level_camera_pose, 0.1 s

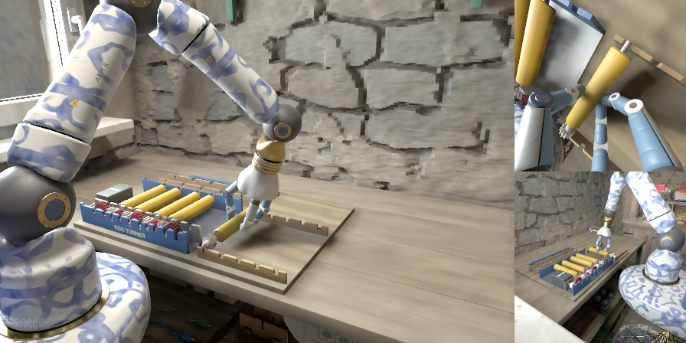R -41 389 799, -33 92 20, 80 39 -45, 17, tips 0 -33 146, 4 6 146, -8 6 143. Base. Camera 433, -1 32 95, 100 3 0
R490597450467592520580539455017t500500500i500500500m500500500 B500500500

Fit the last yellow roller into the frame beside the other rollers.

R487589451467592520580539455003t500515495i484487488m512492491
